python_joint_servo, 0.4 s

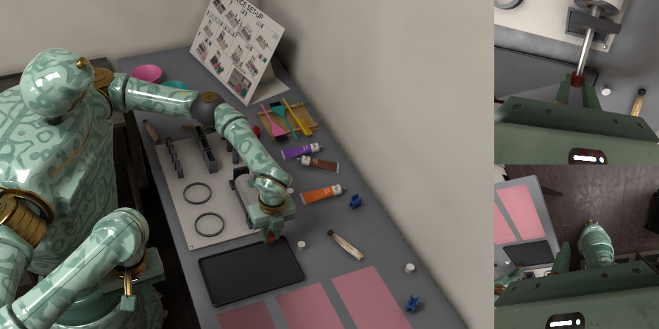R joints 132 72 -91 118 -123 143 -129, 383 -344 262, 0 0 -100, -84 -54 0, 25. L joints 99 3 -96 55 -119 101 140, 598 22 47, 1 0 -100, 87 48 1, 22. Torso joints 272. Base. Camera 674 -835 1160, -12 70 -70, 99 17 0
right.servo_j([2.299, 1.255, -1.591, 2.054, -2.155, 2.503, -2.259])
right.gripper.move(0.025)
left.servo_j([1.728, 0.055, -1.682, 0.967, -2.078, 1.762, 2.443])
left.gripper.move(0.022)
torso.move(0.272)
base.move(0.000, 0.000, 0.000)

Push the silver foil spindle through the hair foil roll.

right.servo_j([2.299, 1.255, -1.591, 2.054, -2.156, 2.503, -2.260])
left.servo_j([1.733, 0.216, -1.678, 1.207, -2.093, 1.757, 2.525])
left.gripper.move(0.016)
